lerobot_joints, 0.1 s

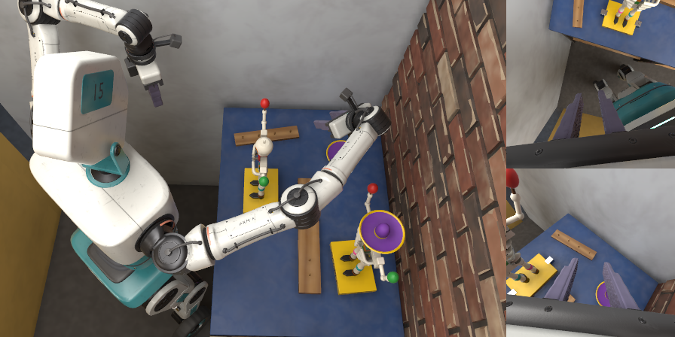R joints 104 31 -111 39 -37 79 -73, 658 -216 303, 15 59 -79, 97 -24 1, 49. L joints 141 34 -94 107 138 -101 53, 302 119 456, -1 0 -100, -39 -92 0, 30. Torso joints 392. Base. Camera -40 -561 1474, 33 30 -90, 69 -72 1
{"right_j1.pos": 104.0, "right_j2.pos": 30.6, "right_j3.pos": -110.6, "right_j4.pos": 39.0, "right_j5.pos": -36.5, "right_j6.pos": 78.6, "right_j7.pos": -73.3, "right_grip.pos": 38, "left_j1.pos": 141.3, "left_j2.pos": 34.2, "left_j3.pos": -94.3, "left_j4.pos": 106.9, "left_j5.pos": 138.5, "left_j6.pos": -100.7, "left_j7.pos": 52.7, "left_grip.pos": 23, "t1.pos": 391.6, "forward.pos": 0.0, "left.pos": 0.0, "turn_left.pos": 0.0}

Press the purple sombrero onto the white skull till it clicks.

{"right_j1.pos": 102.0, "right_j2.pos": 31.9, "right_j3.pos": -114.2, "right_j4.pos": 41.2, "right_j5.pos": -34.5, "right_j6.pos": 68.9, "right_j7.pos": -68.6, "right_grip.pos": 38, "left_j1.pos": 141.2, "left_j2.pos": 34.2, "left_j3.pos": -94.3, "left_j4.pos": 107.0, "left_j5.pos": 138.4, "left_j6.pos": -100.6, "left_j7.pos": 52.7, "left_grip.pos": 23, "t1.pos": 392.3, "forward.pos": -0.1, "left.pos": 0.0, "turn_left.pos": 0.0}
